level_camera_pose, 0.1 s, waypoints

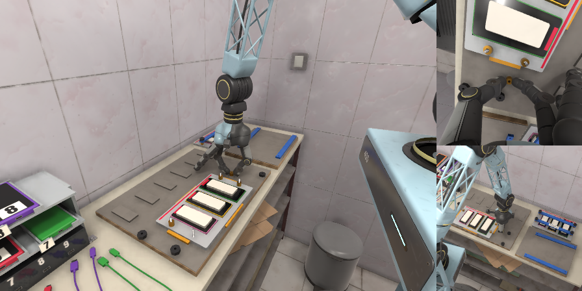R 49 407 659, 1 100 0, -96 1 29, 10, tips 0 -18 177, 30 116 164, 0 15 179, -30 115 165. Camera 447, 0 43 90, 100 -1 0
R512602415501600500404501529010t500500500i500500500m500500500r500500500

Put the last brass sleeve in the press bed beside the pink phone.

R512602415500600500404500529000t500506498i500497502m500493498r500497502
